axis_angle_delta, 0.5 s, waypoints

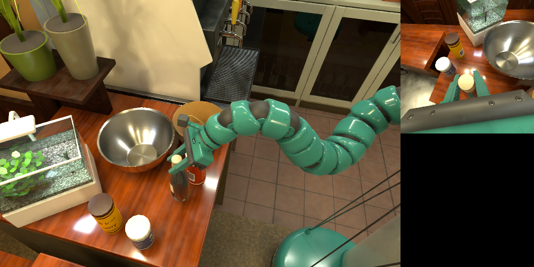R 749 127 207, 64 30 -70, 43 -90 0, 29. Camera 575 499 824, 16 -62 -77, -97 -26 0

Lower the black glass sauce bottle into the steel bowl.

position: 6.7 -4.4 11.8; rotation: 0.01 -0.18 -0.98 5.1; gripper: 0.0
